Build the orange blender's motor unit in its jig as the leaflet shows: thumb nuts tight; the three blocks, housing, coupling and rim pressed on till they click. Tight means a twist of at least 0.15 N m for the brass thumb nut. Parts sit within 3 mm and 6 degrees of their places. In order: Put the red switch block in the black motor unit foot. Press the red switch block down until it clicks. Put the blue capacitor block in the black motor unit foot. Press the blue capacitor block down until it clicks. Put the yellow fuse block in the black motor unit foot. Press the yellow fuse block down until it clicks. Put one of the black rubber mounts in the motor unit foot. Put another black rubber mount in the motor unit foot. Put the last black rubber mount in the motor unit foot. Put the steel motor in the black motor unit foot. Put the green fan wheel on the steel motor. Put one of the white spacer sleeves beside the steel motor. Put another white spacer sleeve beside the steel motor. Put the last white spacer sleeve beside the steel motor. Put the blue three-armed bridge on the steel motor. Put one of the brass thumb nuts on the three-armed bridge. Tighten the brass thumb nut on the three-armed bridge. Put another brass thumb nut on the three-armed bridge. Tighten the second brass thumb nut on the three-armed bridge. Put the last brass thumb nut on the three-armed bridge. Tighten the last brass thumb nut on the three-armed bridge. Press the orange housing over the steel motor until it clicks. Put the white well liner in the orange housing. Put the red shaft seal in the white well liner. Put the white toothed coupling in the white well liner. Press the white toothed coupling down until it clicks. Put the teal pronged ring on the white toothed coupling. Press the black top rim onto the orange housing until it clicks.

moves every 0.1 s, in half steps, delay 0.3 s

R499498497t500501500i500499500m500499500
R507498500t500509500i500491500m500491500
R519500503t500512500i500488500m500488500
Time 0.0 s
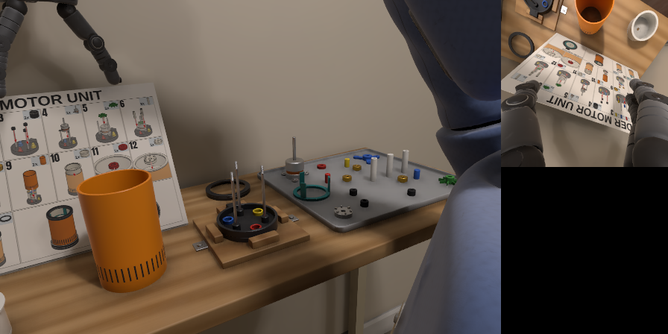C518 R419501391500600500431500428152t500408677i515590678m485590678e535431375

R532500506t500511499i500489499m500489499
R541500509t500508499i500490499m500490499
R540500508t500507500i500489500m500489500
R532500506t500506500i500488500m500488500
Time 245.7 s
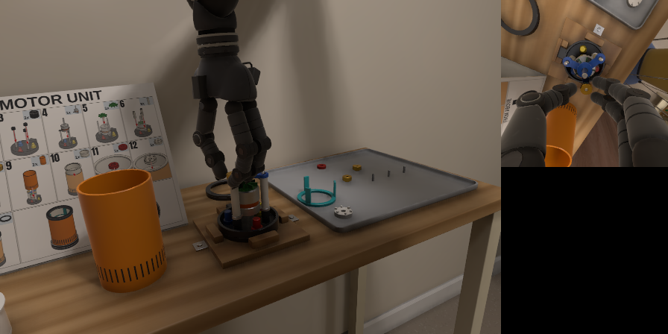C518 R488540375500600500572500431025t500475676i515523678m485522678e543407454

R500498497502500501500
hold
R502498497500500500500
hold
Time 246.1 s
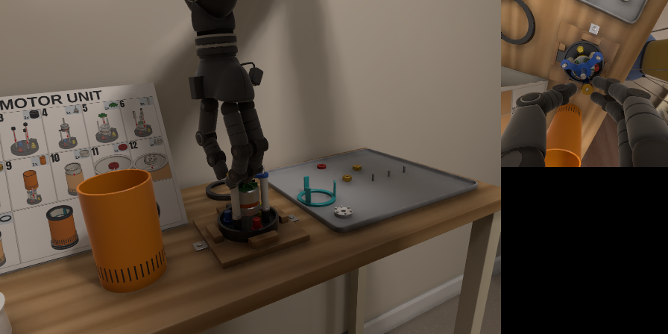C518 R488540376500600500566500425025t500475676i515523678m485522678e543407454

R500498497
hold
hold
hold
R498496496
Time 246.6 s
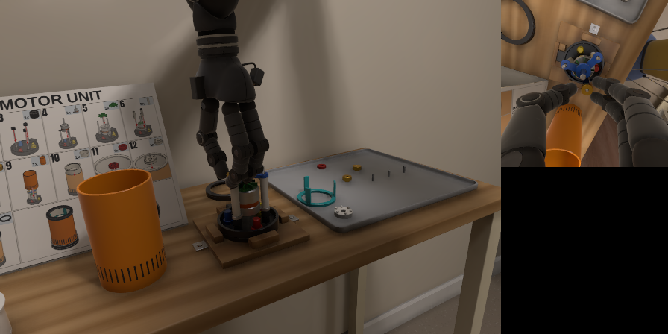C518 R488541376500600500566500425025t500475676i515523678m485522678e543407454

R497496498t500503500i500496500m500497500
Rt500504500i500495500m500496500
Rt500504500
Rt500504501i500501500m500496501
Rt500504500m500496500
Rt500505500i500501499m500495500
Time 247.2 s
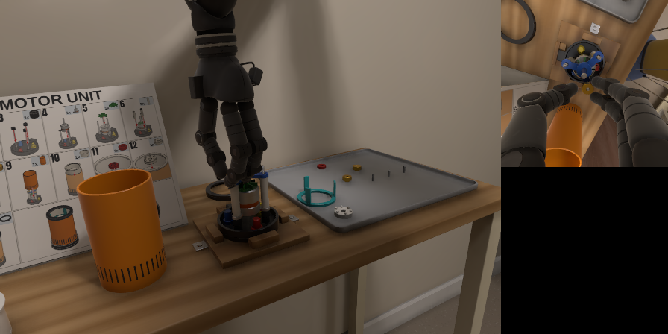C518 R488540376500600500566500425021t500478676i515521678m485520678e543407454

Rt500505500m500495500
Rt500505500m500495500
Rt500505500m500495500
Rt500500499m500494499
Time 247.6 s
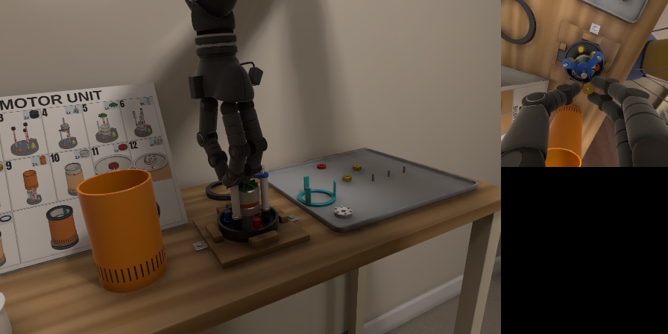C518 R488540376500600500566500425014t500483677i515522678m485516678e543407454

Rt500499499m500493499
Rt500508497i500496499m500494497
Rt500520491i500487495m500485493
Rt500530484i500479491m500477488
R502498497500502500500i500479492
R504496495500514500500t500530483i500475490m500485493
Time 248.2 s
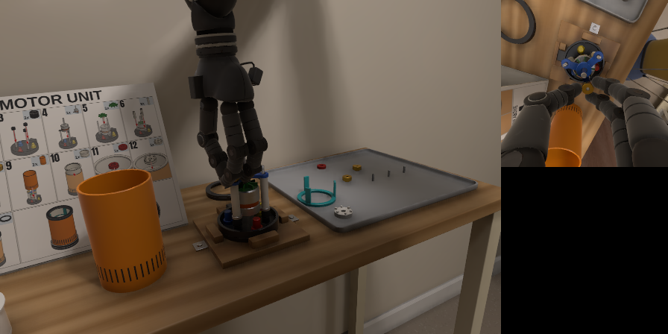C518 R488540376500600500566500425009t500485676i515522678m485512679e543407454

R502496494500528500500i500473489m500492496
R503498492500534500500t500529483i500475490m500492496
R503498492500534500500i500476490m500494497
R501500491500534500500t500526484
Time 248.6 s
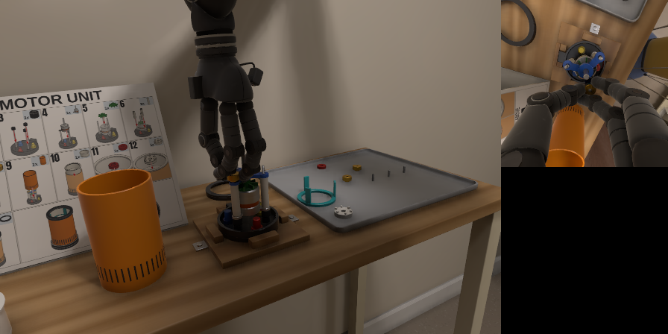C518 R487540376500600500562500422000t500491675i515520677m485495671e544407454

R501500491500534500500e502510504
R501500491500534500500i500478490m500493496e504506501
R500500493502532501500
R500500493500520500500t500525485
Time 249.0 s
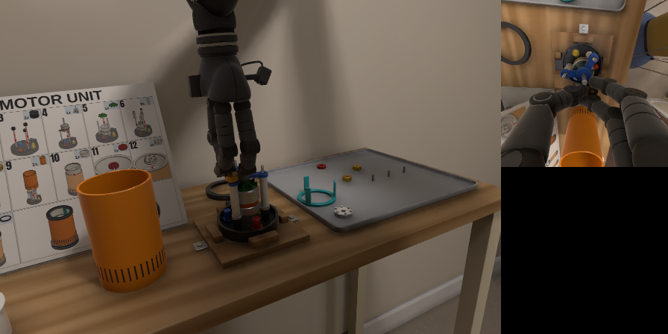C518 R488540377500600500541500409000t500495673i515516676m485493670e545409455

R499502494t500524485
Rm500491496
hold
Rm500492496
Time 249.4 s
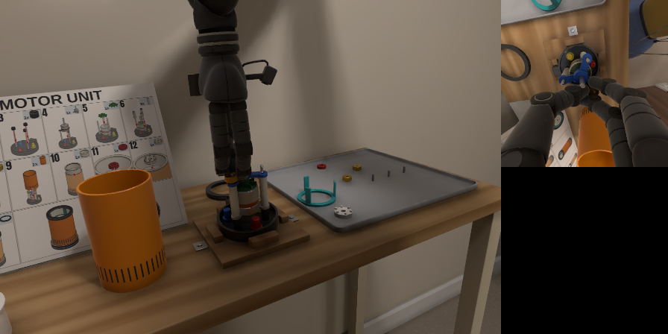C518 R488540376500600500521500402000t500497673i515515676m485494670e545409455

Rt500513492i500485494m500501500
Rt500494500i500498499m500516505
Rt500480504i500506502m500527508
Rt500479504i500508502m500525508
Ri500510502m500527509
Rt500482505i500511502m500526509
